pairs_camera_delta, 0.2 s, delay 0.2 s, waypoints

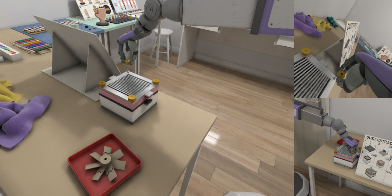R -78 -150 723, -4 81 58, -85 -34 40, 18, tips 16 30 122, 24 63 123, 6 63 123, -8 28 64, -17 30 56. Base. Camera 1216, 5 -81 -58

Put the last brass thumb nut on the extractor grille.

position x=+0 y=-1 z=-1 grip=-15 thumb thumb_x=+2 thumb_y=+15 thumb_z=-5 index index_x=-2 index_y=-8 index_z=-1 middle middle_x=+0 middle_y=-7 middle_z=-3 ring ring_x=+0 ring_y=+0 ring_z=-1 little little_x=+0 little_y=+0 little_z=+1 | base forward=+0 left=+0 turn_left=+0.0
